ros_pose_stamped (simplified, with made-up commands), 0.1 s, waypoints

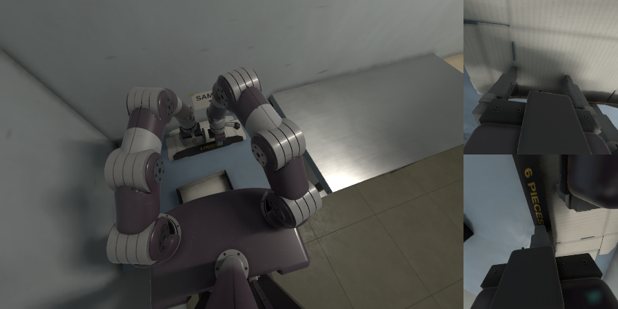R 456 -56 30, -1 1 -100, 100 5 0, 0. L 503 68 14, 1 0 -100, 1 -100 0, 94. Base. Camera 1 -15 769, 45 -11 -89, -23 -97 0
right_pose: {position: {x: 0.4559, y: -0.0565, z: 0.0301}, orientation: {x: -0.689, y: -0.725, z: -0.001, w: 0.005}}
right_gripper: {position: 0.0000}
left_pose: {position: {x: 0.5031, y: 0.0679, z: 0.0138}, orientation: {x: -1.000, y: -0.003, z: -0.003, w: 0.000}}
left_gripper: {position: 0.0937}
base: {forward: 0.0000, left: 0.0000, turn_left: 0.000}

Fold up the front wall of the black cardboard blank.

right_pose: {position: {x: 0.4563, y: -0.0566, z: 0.0280}, orientation: {x: -0.694, y: -0.720, z: 0.000, w: 0.004}}
right_gripper: {position: 0.0003}
left_pose: {position: {x: 0.4996, y: 0.0688, z: 0.0050}, orientation: {x: -1.000, y: 0.000, z: 0.000, w: 0.000}}
left_gripper: {position: 0.0940}
base: {forward: -0.0001, left: -0.0002, turn_left: -0.001}
